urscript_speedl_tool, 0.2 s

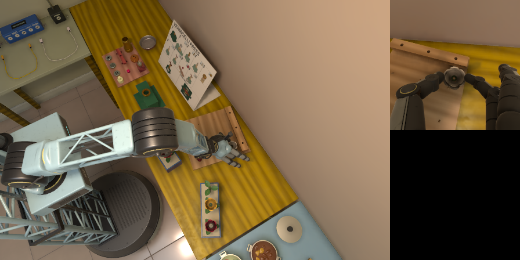R 134 1307 461, 55 78 29, 49 -2 -87, 45, tips 0 -36 176, 30 104 172, 0 32 177, -30 102 173. Base. Camera 1401, -4 92 39, 100 4 0

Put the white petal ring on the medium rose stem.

speedl(in_tool([0.002, 0.004, -0.024, -0.01, -0.02, 0.11]), a=5)
rq_move(204)
set_thumb([0.000, 0.000, 0.000])
set_index([0.000, -0.012, 0.010])
set_middle([0.000, 0.000, 0.000])
set_ring([0.000, -0.016, 0.008])
set_base([0.000, 0.000, 0.00])
